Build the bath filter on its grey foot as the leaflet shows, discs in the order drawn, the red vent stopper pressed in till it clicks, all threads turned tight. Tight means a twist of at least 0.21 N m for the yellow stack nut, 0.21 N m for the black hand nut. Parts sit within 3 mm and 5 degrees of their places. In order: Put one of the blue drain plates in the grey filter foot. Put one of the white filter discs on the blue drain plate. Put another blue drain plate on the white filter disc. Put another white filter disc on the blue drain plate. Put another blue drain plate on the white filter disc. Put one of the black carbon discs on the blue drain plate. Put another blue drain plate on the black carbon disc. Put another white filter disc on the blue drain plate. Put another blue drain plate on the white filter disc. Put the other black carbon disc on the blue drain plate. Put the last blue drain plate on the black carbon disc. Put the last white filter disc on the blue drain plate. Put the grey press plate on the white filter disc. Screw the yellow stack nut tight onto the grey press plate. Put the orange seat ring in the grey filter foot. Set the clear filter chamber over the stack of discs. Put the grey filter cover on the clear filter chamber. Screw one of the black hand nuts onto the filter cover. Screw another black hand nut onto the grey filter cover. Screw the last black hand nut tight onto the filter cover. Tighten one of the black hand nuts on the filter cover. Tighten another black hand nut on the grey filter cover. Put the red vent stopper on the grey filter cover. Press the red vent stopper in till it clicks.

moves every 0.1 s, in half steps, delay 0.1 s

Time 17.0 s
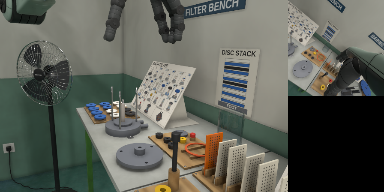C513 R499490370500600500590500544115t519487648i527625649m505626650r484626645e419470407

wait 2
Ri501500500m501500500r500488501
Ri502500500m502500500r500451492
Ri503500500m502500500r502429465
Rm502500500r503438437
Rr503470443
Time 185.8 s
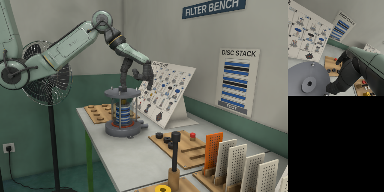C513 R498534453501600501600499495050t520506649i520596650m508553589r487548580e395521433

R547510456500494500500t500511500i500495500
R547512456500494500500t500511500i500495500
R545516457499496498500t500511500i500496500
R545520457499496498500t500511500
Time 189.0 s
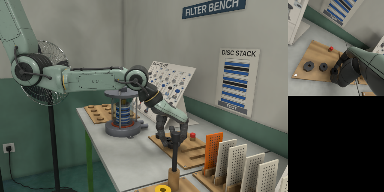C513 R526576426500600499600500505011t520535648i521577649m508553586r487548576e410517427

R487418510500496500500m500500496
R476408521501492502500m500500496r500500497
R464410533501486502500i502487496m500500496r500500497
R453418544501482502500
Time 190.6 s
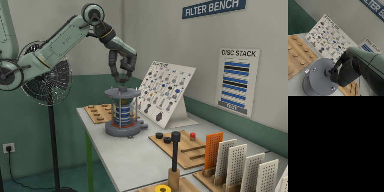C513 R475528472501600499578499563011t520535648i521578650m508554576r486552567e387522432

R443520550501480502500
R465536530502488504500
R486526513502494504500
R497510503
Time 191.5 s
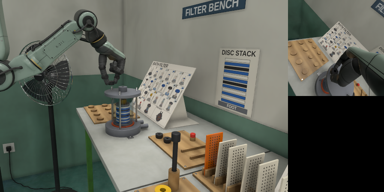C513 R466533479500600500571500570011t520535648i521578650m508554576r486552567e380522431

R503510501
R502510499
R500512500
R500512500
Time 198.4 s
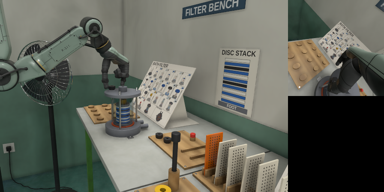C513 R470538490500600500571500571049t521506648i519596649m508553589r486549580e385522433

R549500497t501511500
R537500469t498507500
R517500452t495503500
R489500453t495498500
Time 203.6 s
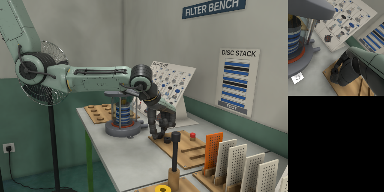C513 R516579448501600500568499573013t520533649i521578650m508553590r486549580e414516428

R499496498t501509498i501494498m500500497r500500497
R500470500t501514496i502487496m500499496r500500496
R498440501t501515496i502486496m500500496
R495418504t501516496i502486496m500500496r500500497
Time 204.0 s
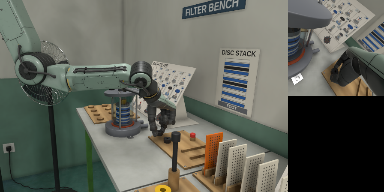C513 R516572448501600500568499573010t520535648i521578650m508552586r486549576e413516428

R493406509499504503500i502486496m500500496r500500497
R488402518499508503500m500500496r500500497
R482404525501512502500m500500496r500501497
R472410536501516502500m500500496r500501497
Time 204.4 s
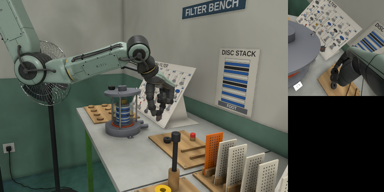C513 R513551451501600500572500569010t519536649i521578650m509553581r486549573e412517429

R461418547500522500500
R453432559500526500500m500500497r500501497
R448444567501530502500
R443454572501532502500m500501497r500501497
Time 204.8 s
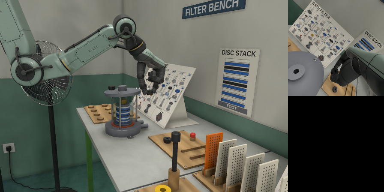C513 R504536464501600500585499553010t519536649i521578650m509553578r486550569e405519434

R445466571501532502500
R454490556501526502500
R469508539500518500500
R484510520500510500500
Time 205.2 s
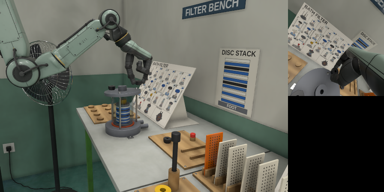C513 R494532477501600500594499535011t519536649i521578650m509554576r486551568e398520437

hold
R500502500501498502500
hold
hold
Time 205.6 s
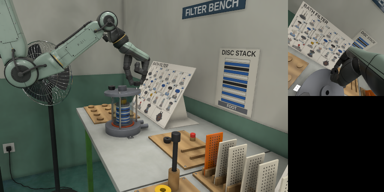C513 R493533477500600500594500534011t519536649i521578650m509554576r486551568e397520437

hold
R500504500
R500510500
R500512500
R500510500
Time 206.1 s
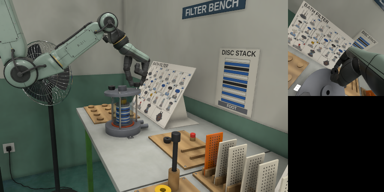C513 R493535477500600500594500534011t519536649i521578650m509554576r486551568e397520437

R500510500
R500512500
R500510500
hold
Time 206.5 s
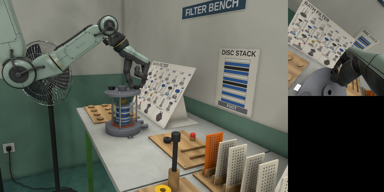C513 R493537477500600500594500534011t519535649i521578650m509554576r486551568e395520436

hold
hold
hold
R503502501500502500500t501509498i501491498
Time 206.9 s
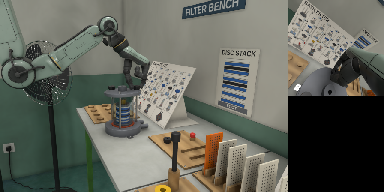C513 R493537477500600500594500534011t519535649i521578650m509554576r486551568e395520436

R505502502t500502500i500499500
R507502501t500499500i500501500
R510502502
R510502502t500501499i500502500
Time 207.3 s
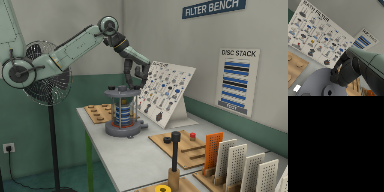C513 R494537478500600500594500534016t519531649i521578650m509554576r486551568e396520437

R510502504t500502499
R520504507t500501499i499505500
R529504512t501497499i499508500m500499506r500498505
R525504524t501497499i499511500m500498509r500499506
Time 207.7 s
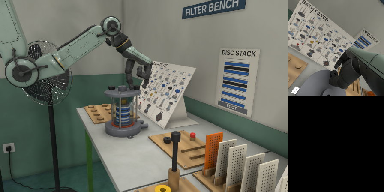C513 R497537479499600500594500534030t518519649i520583650m509553577r486550568e399520438

R519504535499500498500t502498499i500512500m499499510r500499506
R526504537t503502499i500510500m499500507r500499507
R539502527t502505499i500505500m499501505r500499506
R546500500t499507499
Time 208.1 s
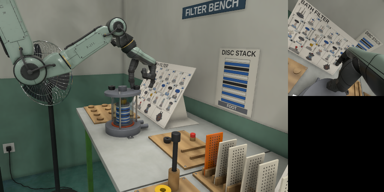C513 R502538486500600499594501533043t523512648i520595650m508552587r486548578e405518441

R544498475t497507499m500500502r500500502
R523500456t494506500
R495500448
R470502460t494497501
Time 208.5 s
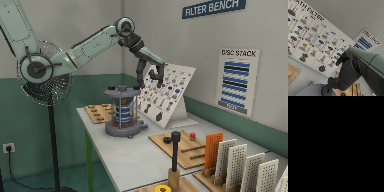C513 R508537478500600500594500533030t521525647i520595650m508552589r486548579e407518439

R456502484t495493501
R457504507t498491501
R467502525t502490501
R482502536t506492501
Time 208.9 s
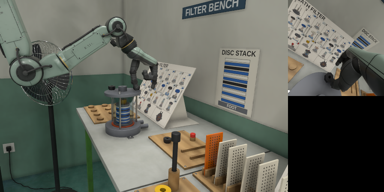C513 R500538478500600500594500534039t510516648i520595650m508552589r486548579e401519438

R496502543t510497501
R519500540t511503501
R536498528t509508501
R545500503t504511500
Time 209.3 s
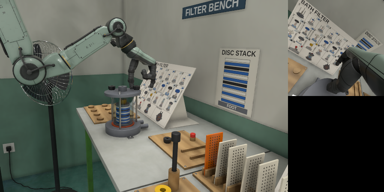C513 R502538485500600499594500534047t523508649i520595650m508552589r486548579e404518441

R545500477t501511500
R523500458t498510500
R498500449t493504500
R472502460t491499500
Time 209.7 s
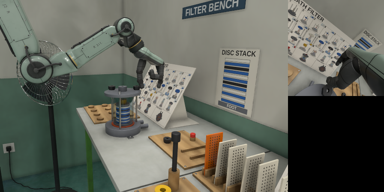C513 R508537479500600500594500533028t527526648i520595650m508552589r486548579e407518440

R455502482t492493500
R454504504t495488501
R464504524t501485501
R479502537t506486501
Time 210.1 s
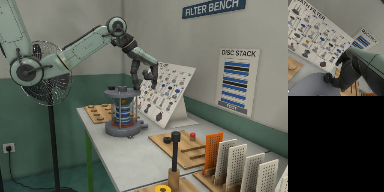C513 R500538477501600500594500534036t510519648i520595650m508552589r486548579e401519438

R495502545t511492501
R518500542t512500501
R536500528t510506501
R545500503t506510500
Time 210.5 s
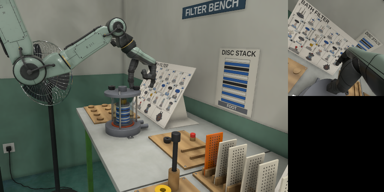C513 R502538485500600499594500534049t523506649i520595650m508552589r486548579e404518441

R545498477t501512500
R523498456t498510500
R497500447t491507500
R472502460t490500500
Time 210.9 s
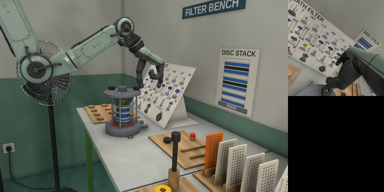C513 R508537479500600500594500533029t528526648i520595650m508552589r486548579e407518440

R457504481t490493500
R454506504t494488501
R463504524t500485501
R479502537t505486502
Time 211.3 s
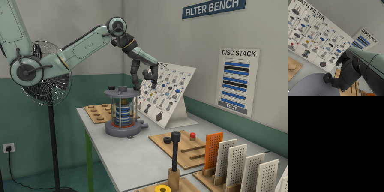C513 R500537477501600500594500534036t509519647i520595650m508552589r486548579e401519438

R495502545t510492501
R518502542t512500501
R538500528t510506501
R546500502t506510501
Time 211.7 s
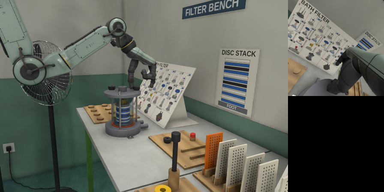C513 R502538485500600499594500534049t522506648i520595650m508552589r486548579e405518441

R543498478t501512501
R521498457t498511500
R497500447t494506500
R472502460t492499500
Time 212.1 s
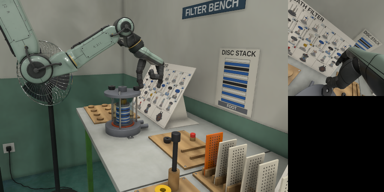C513 R508537479500600500594500533029t528526648i520595650m508552589r486548579e407518440

R457504481t491493500
R456504503t493487500
R462504523t498482501
R475504539t504482501
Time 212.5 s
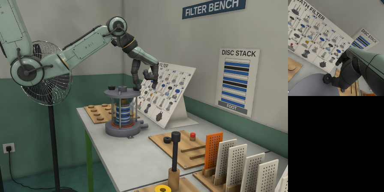C513 R501537477501600500594499534031t508524647i520595650m508552589r486548579e401519438

R491504545t510485502
R514504544t514495502
R536502533t515503502
R548500506t512510501
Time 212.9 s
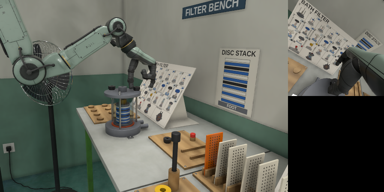C513 R502538485500600499594500534053t520502648i520595650m508552589r486548579e404518441

R547500478t505514501
R523500458t499514500
R497498447t495510500
R471500458t493502500
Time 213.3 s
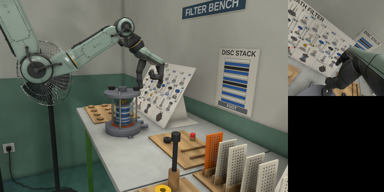C513 R508537479500600500594500533029t531525648i520595650m508552589r486548579e407518440

R456504477t490494501
R455506502t489485501
R458504513t487474503
R456504510t491465503
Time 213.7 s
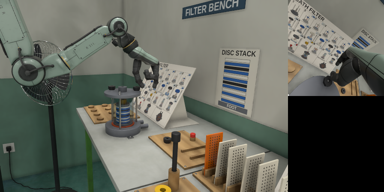C513 R502537479502600500594499533010t520545643i520595650m508552589r486548579e401519438

R455502502t495457504
R459502496t499449504
Rt500441504
Rt500443502
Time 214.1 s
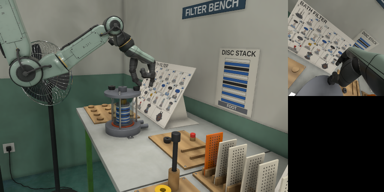C513 R497535480501600500594499534039t517516648i520595650m508552589r486548579e399519438

Rt502475499
Rt503490500
Rt503495500
Rt502499499
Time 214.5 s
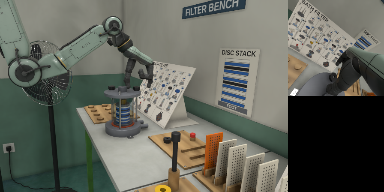C513 R497538480499600499594501534052t520503648i520595650m508552589r486548579e398520438

Rt500502499
Rt500503499
Rt500503500
Rt500505500
